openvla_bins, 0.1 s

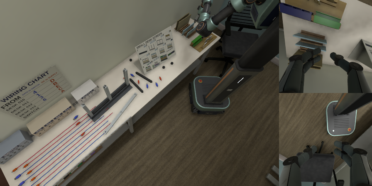R 1164 -383 1505, -4 48 88, -100 -7 -1, 45, tips 0 -31 145, 12 30 146, -12 30 146. L 538 -689 1492, -13 40 91, -57 72 -39, 24, tips 0 21 145, 12 -20 146, -12 -20 147. Base. Camera 1271, 0 -44 -90

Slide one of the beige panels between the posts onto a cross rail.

128 128 128 128 128 128 91 128 128 128 128 128 128 128 128 128 126 124 132 127 134 141 34 128 132 129 128 125 129 128 125 129 128 128 128
